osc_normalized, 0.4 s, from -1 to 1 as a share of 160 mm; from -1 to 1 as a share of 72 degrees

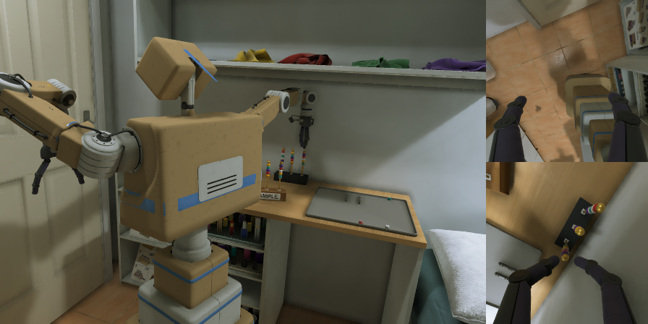R 50 -813 201, 0 0 -100, 72 -70 -1, 22, tips 0 -20 146, 0 19 146. L 409 217 137, 0 0 -100, 0 -100 0, 126, tips 0 75 146, 0 -74 147. Base. Camera -703 688 521, 58 -77 -25, -79 -61 5

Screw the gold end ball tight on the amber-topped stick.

[0.146, 0.038, -0.001, -0.002, -0.003, 0.677, 0.64, 0.000, 0.000, 0.000, 0.000, 0.000, 0.000, 0.000, 0.000, 0.000, 0.000, 0.000, 0.000, -1.00, 0.000, 0.000, 0.000, 0.000, 0.000, 0.000, 0.000, 0.000, 0.000]
